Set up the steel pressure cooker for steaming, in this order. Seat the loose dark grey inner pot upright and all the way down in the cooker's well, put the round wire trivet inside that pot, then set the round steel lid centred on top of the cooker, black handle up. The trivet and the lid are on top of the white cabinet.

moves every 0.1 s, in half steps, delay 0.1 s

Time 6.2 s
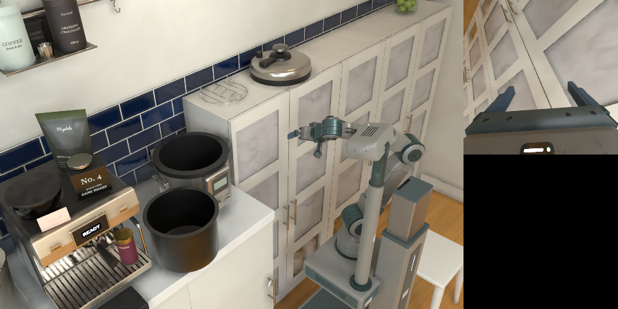C534 R558747638465561570407468481110e659747611

hold
R500498500
R500490500e500492500
R500482500e500480500
R500474500e500470500
R500466500e500464500
R500458500e500460500
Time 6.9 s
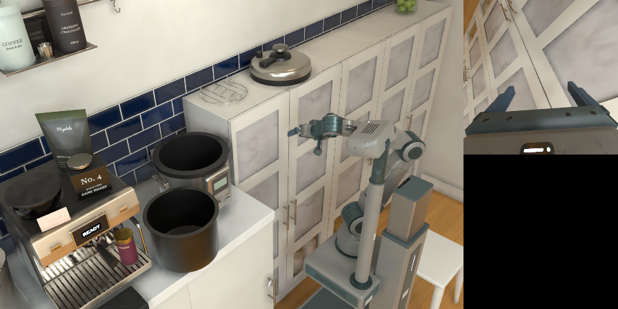C534 R558743638465561570407468481110e659743611

R500450500e497456500
R500448500e497456500
R500452500e499458499
R500458500e499460499
R500462500e500460500
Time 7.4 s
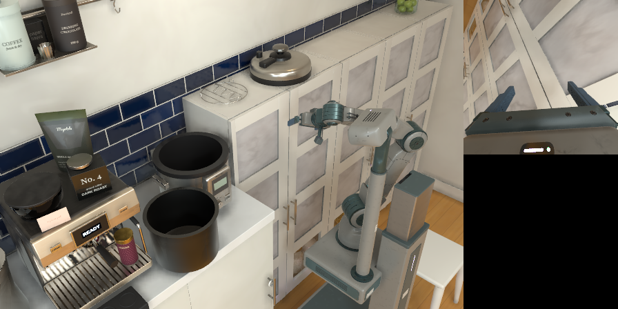C534 R558730638464561570407468481110e658732611

R500462500e500460500
R500462500e500460500
R500458500e500460500
R500460500e500460500
R500462500e500460500
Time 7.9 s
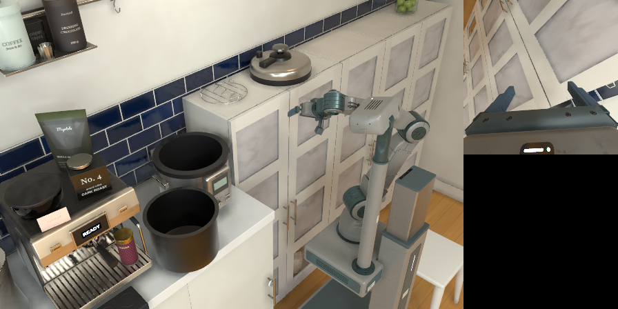C534 R558719638464561570407468481110e658721611

R500462500e501460501
R500458500e500458500
R500460500e500458500
R500458500e500458500
R500456500e500458500
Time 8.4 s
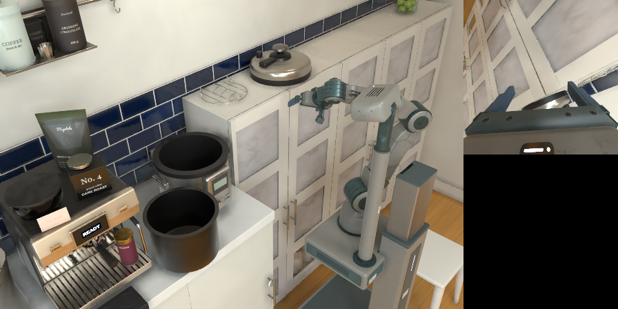C534 R558709638465561570407468481110e658710611

R501458501e500458500
R500460500e500458500
R500458500e500458500
R500458500e500458500
R500458500e500458500
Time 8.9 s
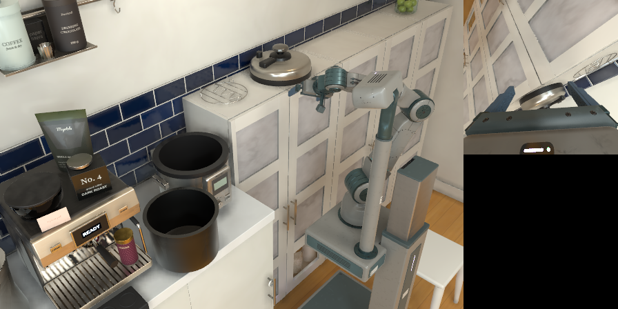C534 R558697638464561570407468481110e658698611

R500458500e500458500
R500458500e500458500
R500460500e500458500
R500460500e500458500
R500464500e503460500
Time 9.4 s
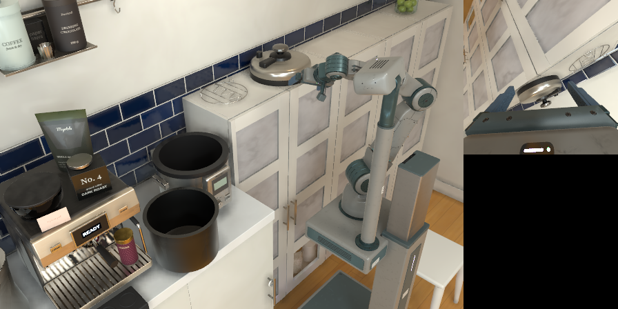C534 R558686638465561570407468481110e658687611

R500472500e504464501
R500482500e504476501
Re501490501
hold
hold
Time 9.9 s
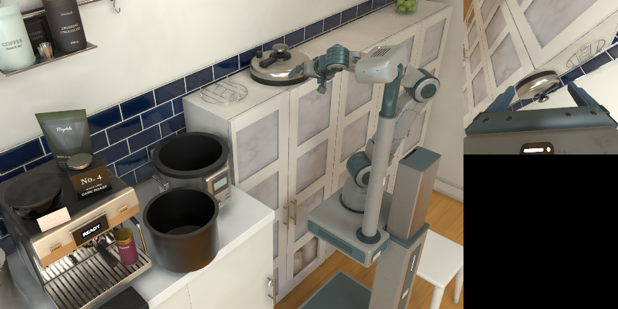C534 R558680638464561570407468481110e659679611

hold
R482508481494496503500
R463518457486494506500
R444528434478492509500
R432536418472490509500
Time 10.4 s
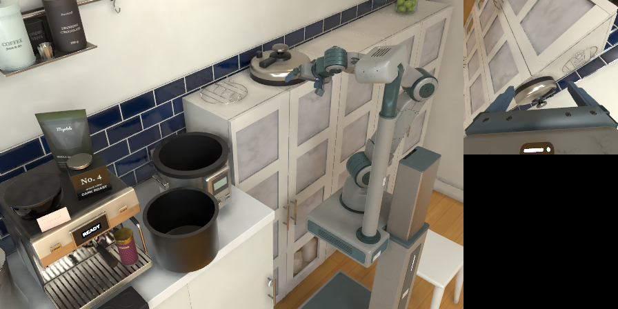C534 R553682632461565565409464480110e657678611

R427538408468490511500
R426540404466490513500
R426540401466492510500
R428540398465494508500
R428538398463494507500
